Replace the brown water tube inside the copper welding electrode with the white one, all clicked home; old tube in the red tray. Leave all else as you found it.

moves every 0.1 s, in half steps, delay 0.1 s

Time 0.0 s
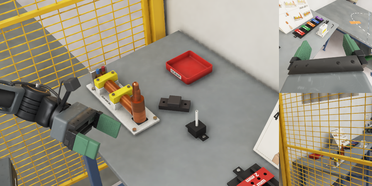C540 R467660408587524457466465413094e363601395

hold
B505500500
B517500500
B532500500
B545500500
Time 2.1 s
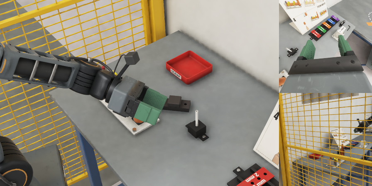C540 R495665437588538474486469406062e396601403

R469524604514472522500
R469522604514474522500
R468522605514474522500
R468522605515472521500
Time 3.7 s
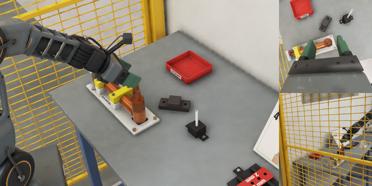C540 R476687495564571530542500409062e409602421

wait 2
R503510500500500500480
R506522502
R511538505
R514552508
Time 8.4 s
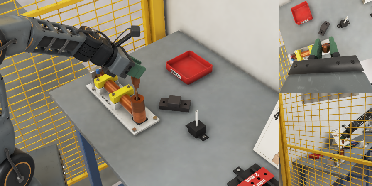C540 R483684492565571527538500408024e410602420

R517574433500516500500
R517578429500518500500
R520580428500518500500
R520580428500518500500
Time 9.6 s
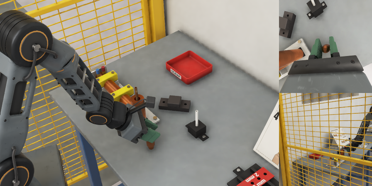C540 R490721468569571513519500402024e428610434

hold
hold
hold
R500502500500500500516
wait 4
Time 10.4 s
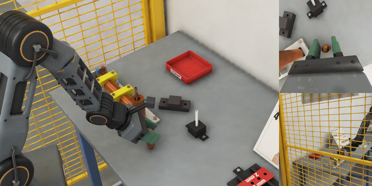C540 R489721468569571513519500402040e428610434

hold
R501492498500500500504
R501480498
R499458502
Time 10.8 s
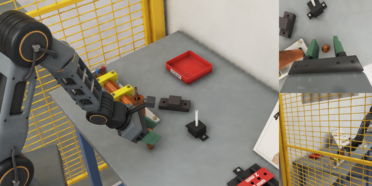C540 R490719468570571513519500402044e427609433

R497432508
R494412518500496500500
R490402535500490500500
R483408557500486500500
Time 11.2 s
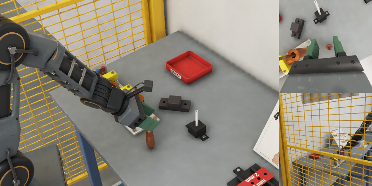C540 R489705470569571515521500402044e419604426

R477422580500482500500
R474444590500478500500
R473464594500476500500
R477494580499480502500
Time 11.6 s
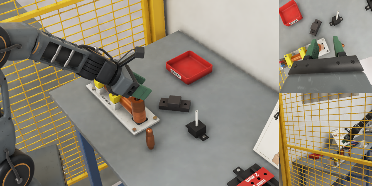C540 R483690489566570526536500407044e411602422

R484524560500486500500
R491542533500492500500
R496540512
R499526502
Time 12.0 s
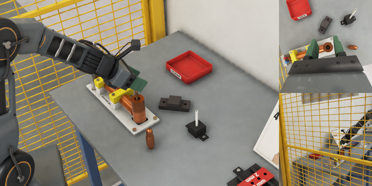C540 R480696498564571530542500409044e415604429

R500512497
hold
hold
hold
hold
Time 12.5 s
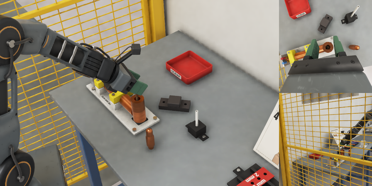C540 R480698498564571530542500409044e415605429

R500506500500500500480
R500514500
R501526498
R501534498
R501532498
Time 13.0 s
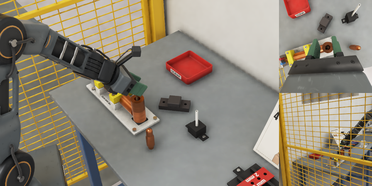C540 R480701497564571530542500409027e417606432

R501520498
R501510498
hold
R500500500
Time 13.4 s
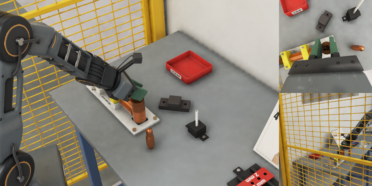C540 R481705497564571530542500409024e418607434

R500498500500500500476
hold
hold
hold
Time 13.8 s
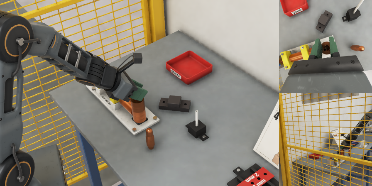C540 R481705497564571530542500409024e418607434

hold
hold
hold
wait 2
R500490500
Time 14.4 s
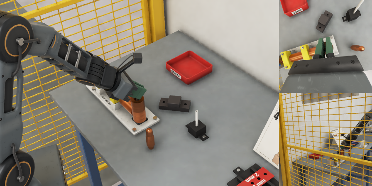C540 R481705497564571530542500409007e418607434

R500476500
R498454499
R498444499
R500448500
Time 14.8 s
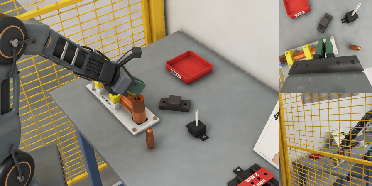C540 R480697497564571530542500409007e415604429

R502464501
R502482501
hold
hold
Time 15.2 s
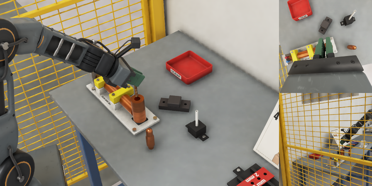C540 R481692497564571530542500409007e413603426

hold
R507500508501500498500
R515500521502498497500
R531502542505496494500
R545502560506496492500
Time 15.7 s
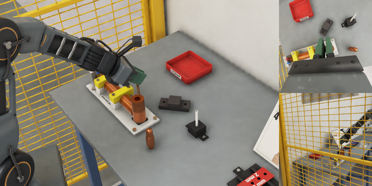C540 R483692500565569531543500410007e414604428

R556504576507494488500
R562502585508492486500
R566502590509492484500
R566502590511494485500
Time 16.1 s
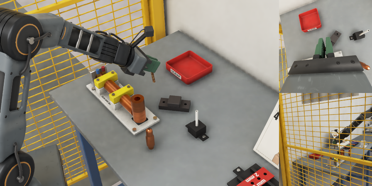C540 R496693519570561538547500412007e424612442

R563502590509494487500
R563502590508492486500
R566502590509492484500
R566502590511492485500
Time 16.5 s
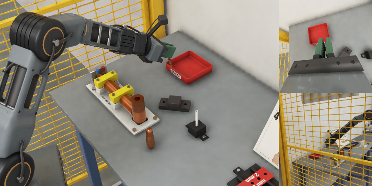C540 R510694537573552544551500414007e433624455

R564500589511492485500
R564502592509492484500
R559516582508494486500
R548532570505494489500
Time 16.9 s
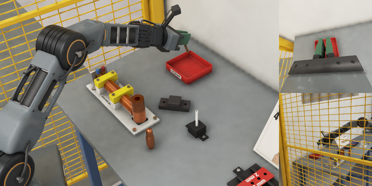C540 R523696555576542550555500417007e441642465

R535548548506496492500
R520556527504496495500
R509550511
R502534504
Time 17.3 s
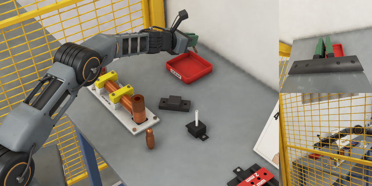C540 R527706562576538553558500418007e445656470

R500518500
hold
R500500500
hold
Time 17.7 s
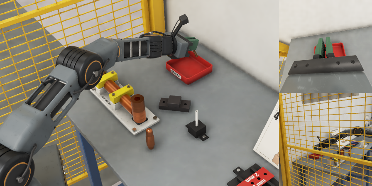C540 R527709562576538553558500418007e445658470

hold
R500508500
R500518500
R500534500
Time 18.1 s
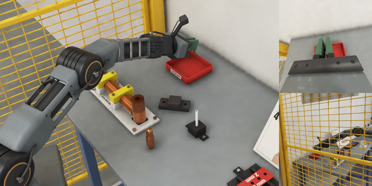C540 R527711562576538553558500418007e445659471

R500540500
R500536500
R500524500501500498515
hold
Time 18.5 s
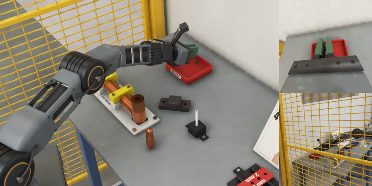C540 R527717562576538553558500418007e446663471

R500504500500500500500
hold
hold
hold
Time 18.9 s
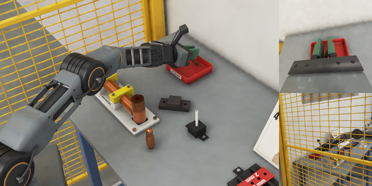C540 R527718562576537553558500418019e446664471

hold
hold
hold
hold
